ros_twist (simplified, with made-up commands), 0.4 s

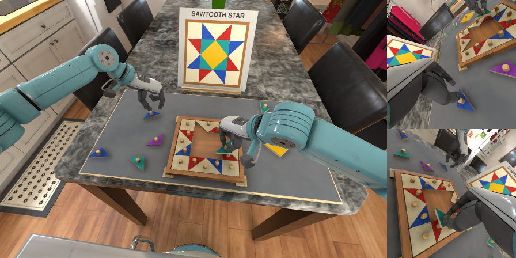R 418 -52 985, 2 2 -100, 77 64 3, 1, tips 15 35 124, 16 57 125, 7 45 64. L 556 207 977, 1 0 -100, -43 90 0, 10, tips 15 -29 124, 15 -65 126, 6 -43 74. Base. Camera 124 10 1418, 62 8 -78, 13 -99 0

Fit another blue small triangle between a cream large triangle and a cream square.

right_twist: {linear: {x: -0.007, y: 0.057, z: -0.004}, angular: {x: 0.00, y: 0.01, z: -0.04}}
right_gripper: {position: 0.000}
right_thumb: {thumb_x: 0.000, thumb_y: 0.000, thumb_z: 0.000}
right_index: {index_x: 0.000, index_y: 0.000, index_z: 0.000}
right_middle: {middle_x: 0.000, middle_y: 0.000, middle_z: 0.000}
left_twist: {linear: {x: 0.008, y: 0.047, z: -0.023}, angular: {x: -0.02, y: 0.01, z: -0.33}}
left_gripper: {position: 0.010}
left_thumb: {thumb_x: 0.000, thumb_y: 0.000, thumb_z: 0.000}
left_index: {index_x: 0.000, index_y: 0.000, index_z: 0.000}
left_middle: {middle_x: 0.000, middle_y: 0.000, middle_z: 0.000}
cmd_vel: {linear: {x: 0.000, y: 0.000}, angular: {z: 0.000}}
